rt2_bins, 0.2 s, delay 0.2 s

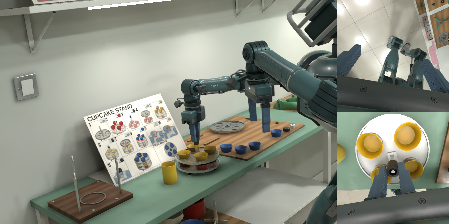R 546 -129 130, -1 0 -100, -43 -90 1, 20. L 311 268 302, 0 0 -100, 26 -97 0, 110. Base. Camera 366 1520 689, 16 -95 -26, -98 -14 -10

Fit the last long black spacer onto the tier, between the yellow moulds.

0 128 128 121 128 128 128 226 128 128 128 128 128 128 0 128 128 128
